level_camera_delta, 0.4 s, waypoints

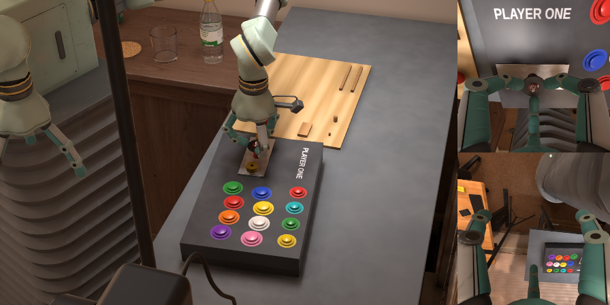R -365 748 943, 0 100 0, 67 0 74, 142, tips 0 -82 147, 71 41 147, -71 41 147. L 14 934 1215, -1 100 0, 29 0 -96, 32, tips 0 26 133, 22 -13 131, -19 -10 132. Base. Camera 1022, -3 61 79, 100 5 0

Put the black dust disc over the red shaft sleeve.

L500519501500500500485t500498499i498503499m502501499 B500500500
